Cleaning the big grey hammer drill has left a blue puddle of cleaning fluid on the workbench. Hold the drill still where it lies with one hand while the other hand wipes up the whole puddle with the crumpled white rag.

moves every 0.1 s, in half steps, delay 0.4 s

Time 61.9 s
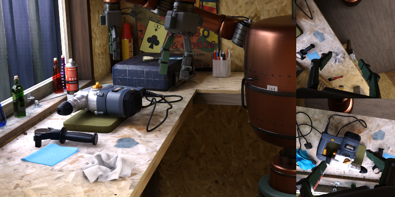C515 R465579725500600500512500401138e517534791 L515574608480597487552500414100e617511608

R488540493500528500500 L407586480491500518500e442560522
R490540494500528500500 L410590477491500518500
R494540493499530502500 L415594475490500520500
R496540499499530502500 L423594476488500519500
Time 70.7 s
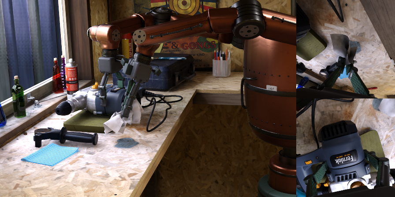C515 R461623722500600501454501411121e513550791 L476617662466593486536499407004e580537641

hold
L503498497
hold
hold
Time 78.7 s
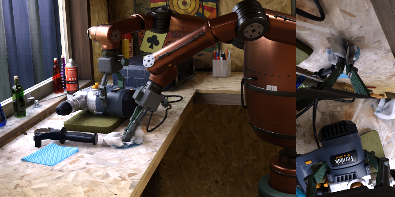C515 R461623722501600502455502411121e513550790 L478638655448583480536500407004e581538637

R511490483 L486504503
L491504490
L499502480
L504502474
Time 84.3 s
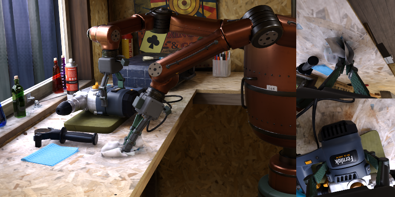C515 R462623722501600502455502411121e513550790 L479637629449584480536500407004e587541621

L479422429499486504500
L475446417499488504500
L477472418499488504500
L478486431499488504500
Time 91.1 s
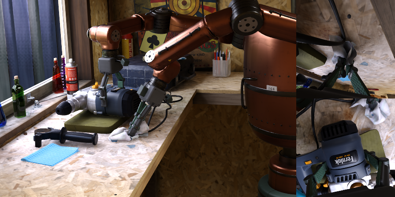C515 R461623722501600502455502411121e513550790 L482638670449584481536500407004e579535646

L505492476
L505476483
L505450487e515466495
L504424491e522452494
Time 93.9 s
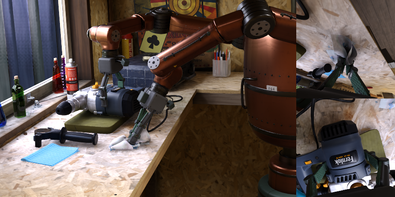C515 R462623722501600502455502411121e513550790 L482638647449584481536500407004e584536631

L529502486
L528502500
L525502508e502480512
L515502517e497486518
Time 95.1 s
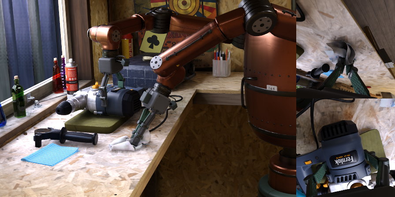C515 R462623722501600501455502411121e513550790 L484638645449584480536500407004e585533631

L504500474
L504486478
L503468482500498500500
L500442485499494502500
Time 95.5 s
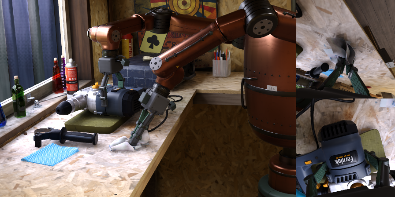C515 R462623722501600502455502411121e513550790 L484638643449584481536500407004e585535629

L497420481499490502500
L490406466499490504500
L484406444499490502500
L473422416499490502500
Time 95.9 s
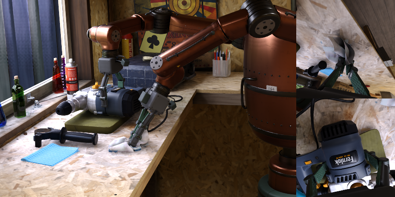C515 R462623722501600502455502411121e513550790 L484635640449584480536500407004e586534627

L467448399499490502500
L465476389499488504500
L465490393499488504500
L470496408499488504500
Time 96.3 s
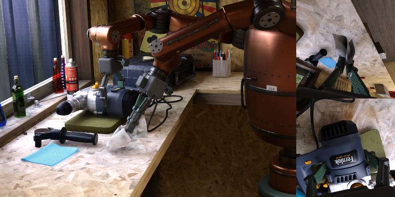C515 R462623722501600502455502411121e513550790 L481620634450583477542500409004e590528625

L476498426499490504500
L486498454
hold
hold
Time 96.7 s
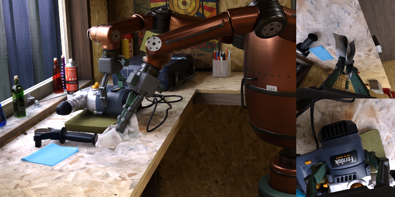C515 R462623722501600502455502411121e513550790 L475616616451583473548500412004e590534620

hold
hold
hold
hold
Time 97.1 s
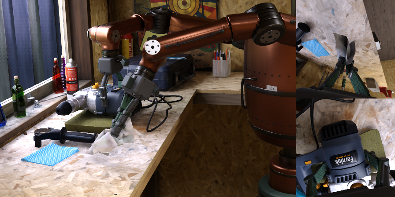C515 R462623722501600502455502411121e513550790 L472616608451582471551500414004e589539620

hold
hold
hold
hold
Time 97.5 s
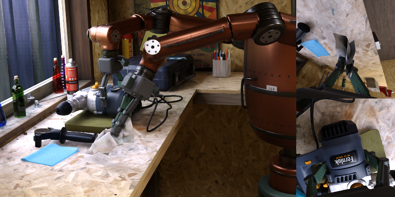C515 R462623722501600502455502411121e513550790 L472616608451582471551500414004e589539620

hold
hold
hold
hold
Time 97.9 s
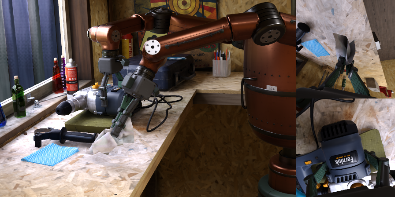C515 R462623722501600502455502411121e513550790 L472616608451582471551500414004e589539620

hold
hold
hold
hold
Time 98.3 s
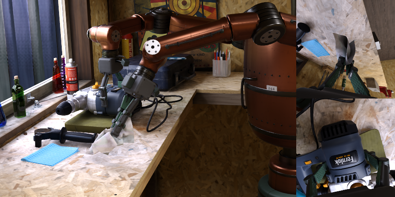C515 R462623722501600502455502411121e513550790 L472616608451582471551500414004e589539620

hold
hold
hold
hold
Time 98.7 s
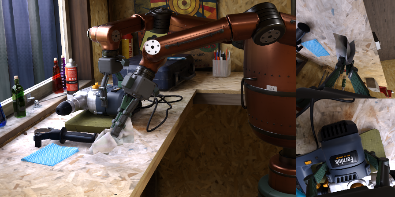C515 R462623721501600502455502411121e513550790 L472616608451582471551500414004e589539620

hold
hold
hold
hold
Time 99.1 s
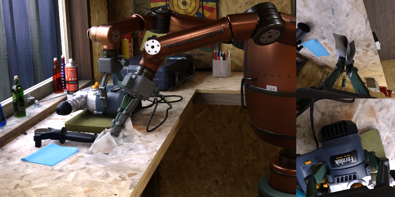C515 R462623721501600502455502411121e513550790 L472616608451582471551500414004e589539620

hold
hold
hold
hold
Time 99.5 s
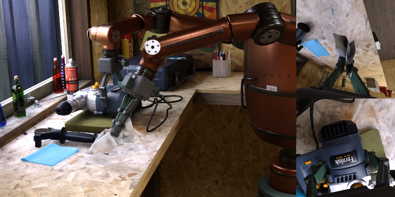C515 R462623721501600502455502411121e513550790 L472616608451582471551500414004e589539620

hold
hold
hold
hold
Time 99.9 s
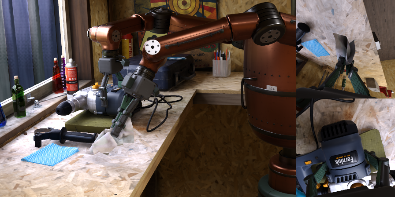C515 R462623721501600502455502411121e513550790 L472616608451582471551500414004e589539620

hold
hold
L510498519500502500500e498484510
L515500543500506500500
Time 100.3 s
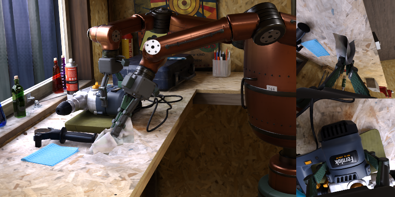C515 R462623721501600502455502411121e513550790 L472616608451582471551500414004e589539620

L522502574500508500500
L526502590501510498500
L532504603501508496500
L533502610501510496500
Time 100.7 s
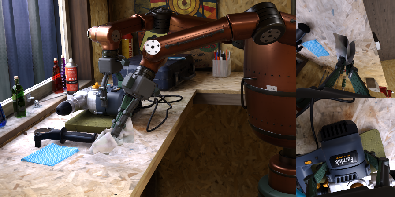C515 R462623721501600502455502411121e513550790 L472616610451582471551500414004e589539620

L535504617501508498500
L534504619503510499500
L536504620503510499500
L535504617501510496500
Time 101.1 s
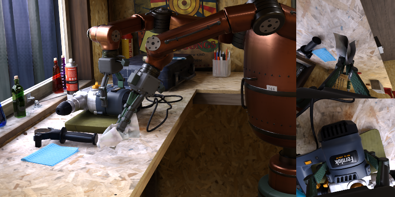C515 R462623721501600502455502411121e513550790 L476617625450582474546500411004e589532623

L536514615501508496500e488476558
L533528610501508498500e484484561
L528552591e480500556
L522572569501506498500e475520546
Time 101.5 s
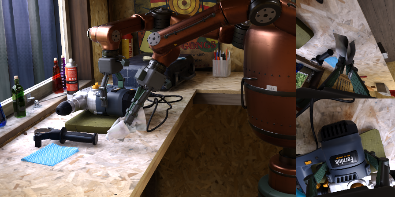C515 R462623721501600502455502411121e513550790 L481618646449583477541500409004e588525630

L515580538
L510576519
L505558504
L504540500
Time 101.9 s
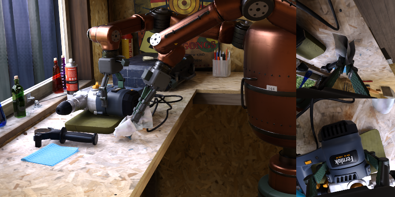C515 R462623721501600502455502411121e513550790 L486624665449583479537499407004e586522641

L503520497
L504508495
L499502491
L493502484
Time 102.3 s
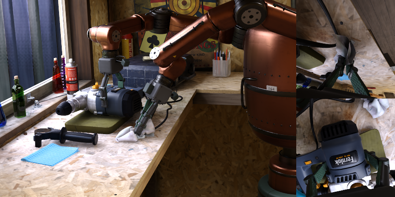C515 R462623721501600502455502411121e513550790 L487637668450584480536499407004e582528646

L493502480
L497502475
L509502478
L518502481
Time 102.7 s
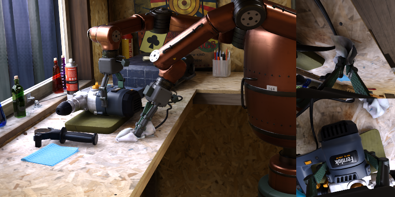C515 R462623721501600502455502411121e513550790 L487638668449584480536500407004e581530646

L523502490
L524502499500500500500
L518502509
L511502515
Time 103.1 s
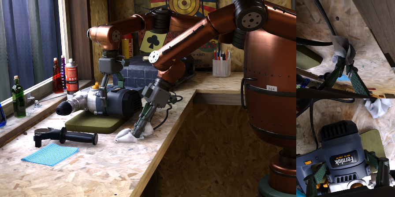C515 R462623721501600502455502411121e513550790 L486638665449584481536500407004e581531644

L500502517
L492500514
L493486508
L497466503
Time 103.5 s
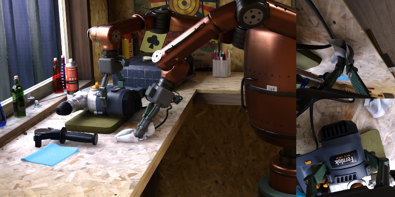C515 R462623721501600502455502411121e513550790 L489638665449584480536500407004e582529643

L501438498
L504422489e526456484
L508422458
L514436428
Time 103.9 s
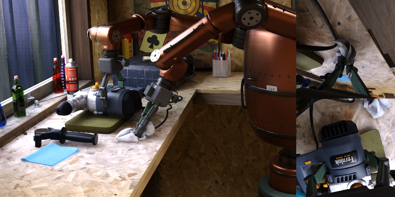C515 R462623721501600502455502411121e513550790 L488637667450584480536500407004e581530645

L519462400
L520490390
L520526402
L516556422
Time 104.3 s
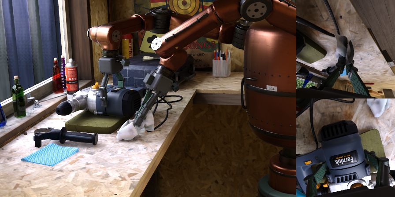C515 R462623721501600502455502411121e513550790 L488625664449584480536500407004e585523642

L510572454e489534485
L506572479e481532503
L503554497
L504540501
